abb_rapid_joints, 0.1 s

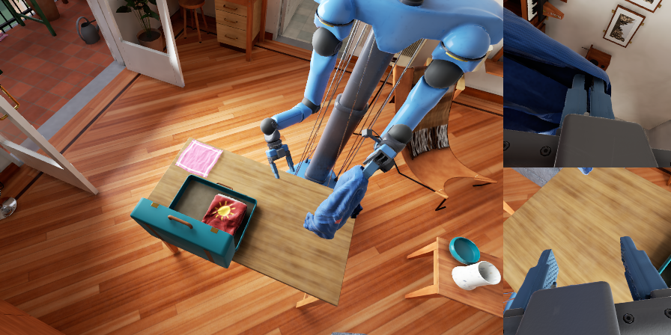R joints 25 -11 120 50 -90 -66, 446 -199 287, 51 60 -61, 77 -64 0, 71. L joints -17 11 141 6 -69 97, 562 51 602, 92 -37 -13, 19 11 98, 8. Torso joints 836. Base. Camera 1084 -144 1310, -50 -17 -85, -38 92 4
T_ROB_R: MoveAbsJ [25.1,-11.1,119.9,49.7,-90.3,-66.1], vmax, fine, tool0;
T_ROB_R: g_MoveTo 70.5;
T_ROB_L: MoveAbsJ [-16.6,10.8,140.6,5.6,-69.1,97.4], vmax, fine, tool0;
T_ROB_L: g_MoveTo 7.5;
Set_torso [836.5];
Set_base [0.0,0.0,0.0];

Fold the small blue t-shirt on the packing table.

T_ROB_L: MoveAbsJ [-16.6,10.7,140.6,5.6,-69.1,97.3], vmax, fine, tool0;
T_ROB_L: g_MoveTo 6.0;
